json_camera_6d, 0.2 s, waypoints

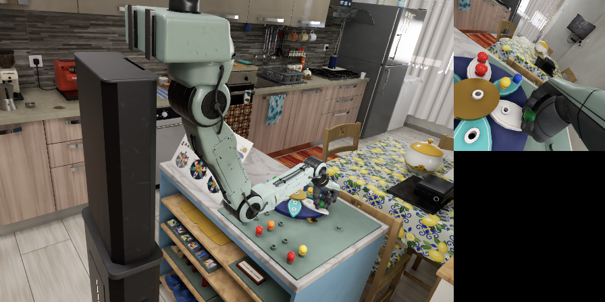R 399 227 1388, -6 88 46, 82 -22 53, 11, tips 20 40 148, 31 71 149, 7 69 149, -13 51 68. Base. Camera 812, 11 -90 -43
{"arm": {"position": [0.399, 0.227, 1.388], "rotation": [-0.566, -0.411, 0.714, 0.822, -0.220, 0.525], "gripper": 0.011, "thumb": [0.020, 0.040, 0.148], "index": [0.031, 0.071, 0.149], "middle": [0.007, 0.069, 0.149], "ring": [-0.013, 0.051, 0.068]}, "base": [0.000, 0.000, 0.000]}

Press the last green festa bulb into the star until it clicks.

{"arm": {"position": [0.397, 0.242, 1.395], "rotation": [-0.567, -0.408, 0.716, 0.821, -0.209, 0.531], "gripper": 0.000, "thumb": [0.021, 0.055, 0.143], "index": [0.030, 0.064, 0.147], "middle": [0.007, 0.064, 0.147], "ring": [-0.013, 0.050, 0.068]}, "base": [0.000, 0.000, 0.000]}
